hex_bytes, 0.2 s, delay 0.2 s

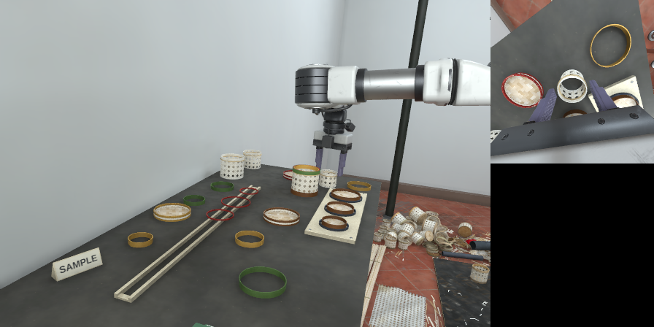R 284 306 1159, 0 100 0, 80 0 -60, 64. Base. Camera 357, 1 25 97, 100 -5 0

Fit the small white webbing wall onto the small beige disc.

8008008008008008008B7800800800
